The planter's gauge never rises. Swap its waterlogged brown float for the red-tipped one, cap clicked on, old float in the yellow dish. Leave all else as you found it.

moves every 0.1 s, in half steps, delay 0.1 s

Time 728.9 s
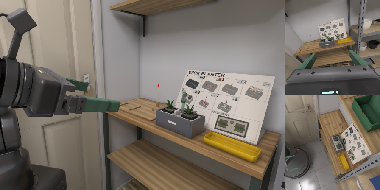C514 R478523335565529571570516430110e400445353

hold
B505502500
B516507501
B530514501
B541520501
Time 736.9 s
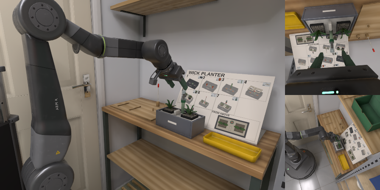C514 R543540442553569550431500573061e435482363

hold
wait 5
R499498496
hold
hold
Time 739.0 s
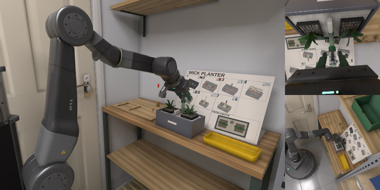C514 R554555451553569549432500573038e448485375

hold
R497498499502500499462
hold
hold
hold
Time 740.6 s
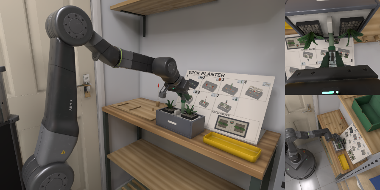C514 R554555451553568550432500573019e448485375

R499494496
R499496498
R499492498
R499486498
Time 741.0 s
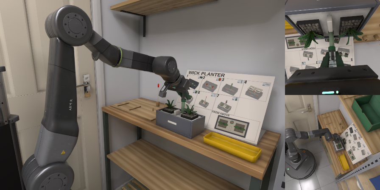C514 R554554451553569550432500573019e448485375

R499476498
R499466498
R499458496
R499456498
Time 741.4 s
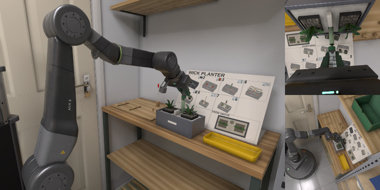C514 R554547451553569550432500573019e447484374

R497462499
R497478499
R499492498
hold
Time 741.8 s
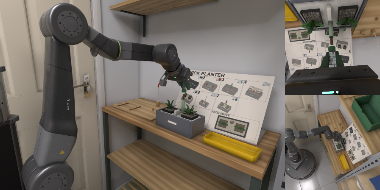C514 R554542451553569550432500573019e446484373

R499498498
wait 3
R495500512500498500500
R489502531500496500500
R480506557500492500500
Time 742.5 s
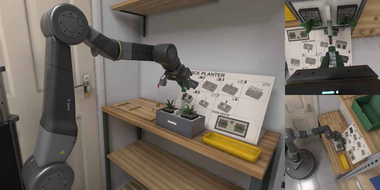C514 R553543454552569550431500572019e447484374

R472510578500488500500
R464516589500484500500
R458522591500484500500
R455530588502484499500
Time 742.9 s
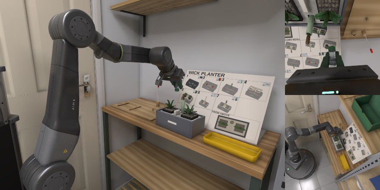C514 R546546473547569555424500565019e449486382

R451538583502484499500
R447544576501482502500
R445550572501484502500
R444556566500484500500
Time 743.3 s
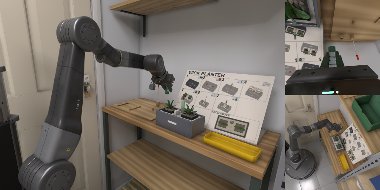C514 R535556490540569560417500555019e451489390

R441560559502484499500
R442562550502486499500
R444560543500488500500
R458546532500490500500
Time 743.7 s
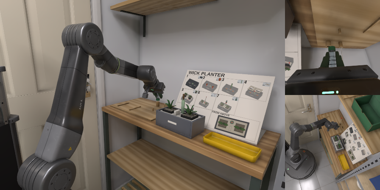C514 R524568501534569564412500547019e451491396

R474526519
R487512506
R496504501500498500500
hold
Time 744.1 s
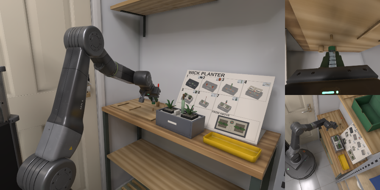C514 R519574505532569565410500544019e450493400

R499498498
hold
hold
hold
R499512496
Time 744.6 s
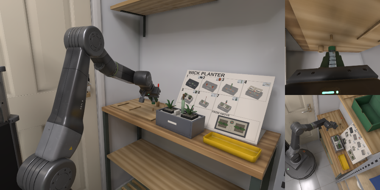C514 R519574505532569565410500543019e450493400

R497528497
R497542497
R499546498
R499538498
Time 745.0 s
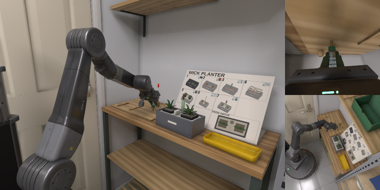C514 R519582505532569565410500543019e452494403

R499522498
R499510496
hold
R499500498
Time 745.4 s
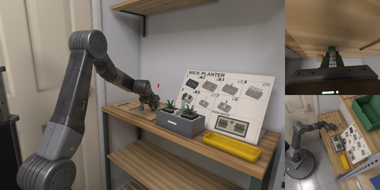C514 R519585505532569565410500543019e452495404

hold
R499500498501500502523
hold
hold
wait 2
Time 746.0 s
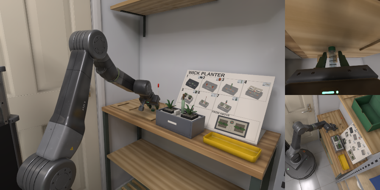C514 R519585505531569566410499543042e452495404

hold
R494488489
R488474476
R482452456
R476434438
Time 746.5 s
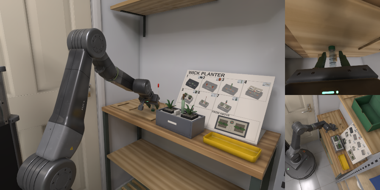C514 R517582502531569566410499543042e449492398

R482424430500504500500
R494420428498508501500
R505418429498510501500
R511418429500510500500
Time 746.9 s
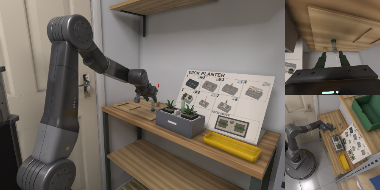C514 R514565487534569564412500547042e442485381

R520424426500512500500
R531430421498514501500
R543442417498516501500
R553456416498518501497
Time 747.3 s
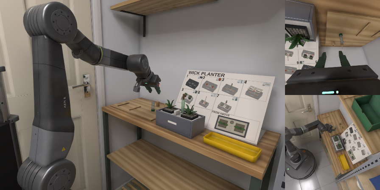C514 R519549471539569560416500555042e436482368

R563472415498520501500
R571482414500520500500
R575490419500520500496
R571496427498520501500
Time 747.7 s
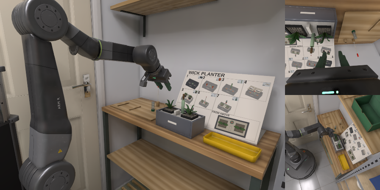C514 R533544452547570554425499566037e435482364

R554500445497516499500
R535502464499510498500
R515500482500506500500
R506500492
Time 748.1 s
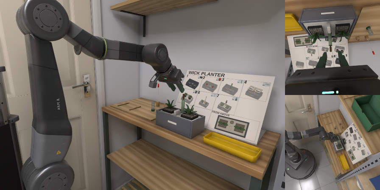C514 R543544442552570549432500573037e437482365

hold
hold
hold
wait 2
R506510506
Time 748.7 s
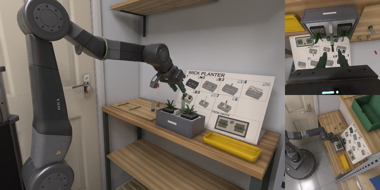C514 R544544442552570548432500573037e437482365

R515520514500500500491
R524534524
R529538526500498500489
R524532522
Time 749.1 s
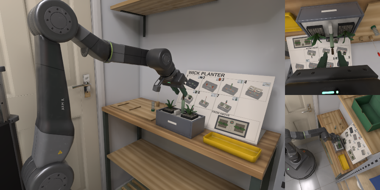C514 R548551447552571548432500573026e443483370

R517520513
R506510506
hold
hold
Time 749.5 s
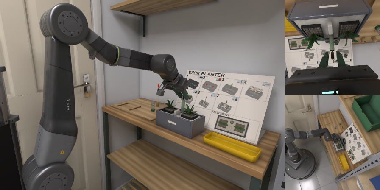C514 R551554449551571549431500573026e446484373

R499498498499500498474
hold
hold
hold
